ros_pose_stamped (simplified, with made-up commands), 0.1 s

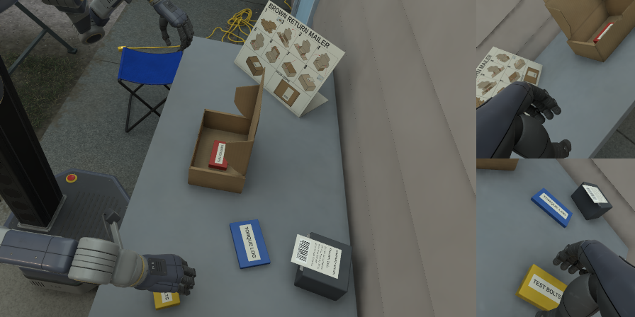R 507 -409 867, 0 0 -100, 92 38 0, 73, tips 15 3 124, 21 90 126, 4 91 125, -12 91 122, -27 91 109. L 363 335 962, 13 -4 -99, -93 33 -14, 40, tips 15 -19 124, 21 -74 126, 4 -75 125, -12 -75 122, -28 -77 109. Base. Camera 584 -675 1663, 5 63 -77, 98 11 15
right_pose: {position: {x: 0.5067, y: -0.4090, z: 0.8674}, orientation: {x: -0.556, y: -0.831, z: 0.000, w: 0.001}}
right_gripper: {position: 0.0728}
right_thumb: {thumb_x: 0.0151, thumb_y: 0.0028, thumb_z: 0.1244}
right_index: {index_x: 0.0211, index_y: 0.0904, index_z: 0.1256}
right_middle: {middle_x: 0.0038, middle_y: 0.0907, middle_z: 0.1252}
right_ring: {ring_x: -0.0124, ring_y: 0.0914, ring_z: 0.1217}
right_little: {little_x: -0.0269, little_y: 0.0908, little_z: 0.1086}
left_pose: {position: {x: 0.3627, y: 0.3348, z: 0.9616}, orientation: {x: -0.574, y: 0.816, z: -0.056, w: 0.042}}
left_gripper: {position: 0.0401}
left_thumb: {thumb_x: 0.0152, thumb_y: -0.0195, thumb_z: 0.1243}
left_index: {index_x: 0.0208, index_y: -0.0745, index_z: 0.1256}
left_middle: {middle_x: 0.0041, middle_y: -0.0747, middle_z: 0.1253}
left_ring: {ring_x: -0.0124, ring_y: -0.0748, ring_z: 0.1220}
left_little: {little_x: -0.0276, little_y: -0.0767, little_z: 0.1089}
base: {forward: 0.0000, left: 0.0000, turn_left: 0.000}

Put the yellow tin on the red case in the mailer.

right_pose: {position: {x: 0.5063, y: -0.4086, z: 0.8457}, orientation: {x: -0.556, y: -0.831, z: 0.001, w: 0.001}}
right_thumb: {thumb_x: 0.0152, thumb_y: 0.0029, thumb_z: 0.1244}
right_index: {index_x: 0.0211, index_y: 0.0905, index_z: 0.1256}
right_middle: {middle_x: 0.0038, middle_y: 0.0909, middle_z: 0.1252}
right_ring: {ring_x: -0.0124, ring_y: 0.0918, ring_z: 0.1217}
right_little: {little_x: -0.0273, little_y: 0.0925, little_z: 0.1084}
left_thumb: {thumb_x: 0.0148, thumb_y: -0.0196, thumb_z: 0.1249}
left_index: {index_x: 0.0211, index_y: -0.0747, index_z: 0.1258}
left_middle: {middle_x: 0.0042, middle_y: -0.0748, middle_z: 0.1253}
left_ring: {ring_x: -0.0124, ring_y: -0.0749, ring_z: 0.1220}
left_little: {little_x: -0.0276, little_y: -0.0766, little_z: 0.1089}
base: {forward: -0.0002, left: 0.0000, turn_left: 0.000}
